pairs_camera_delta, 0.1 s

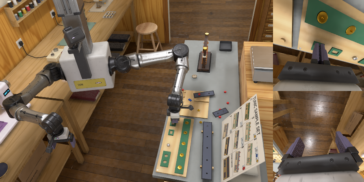R -376 275 1280, 12 74 66, -99 10 8, 94. L 242 185 1552, 12 74 67, -9 68 -73, 3. Base. Camera 1243, -12 -74 -66

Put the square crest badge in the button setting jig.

R: position x=+0 y=+0 z=+0 | L: position x=+0 y=+2 z=+2 rotation rx=-0.1 ry=+0.1 rz=+0.0 grip=-3 | base forward=+0 left=+0 turn_left=+0.0
